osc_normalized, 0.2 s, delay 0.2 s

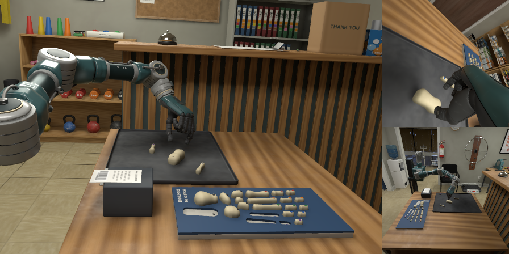R 516 -516 78, -19 8 -98, -43 -90 1, 25, tips 15 19 125, 15 75 126, 6 44 74, -10 40 66, -21 39 59. Base. Camera -593 -414 413, 96 -12 -26, -11 -99 6

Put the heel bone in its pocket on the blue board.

[-0.003, 0.002, -0.043, 0.000, 0.000, 0.000, 0.47, 0.000, 0.000, 0.000, 0.000, 0.000, 0.000, 0.000, 0.000, 0.000, 0.000, 0.000, 0.000, 0.000, 0.000, 0.000, 0.000, 0.000, 0.000]
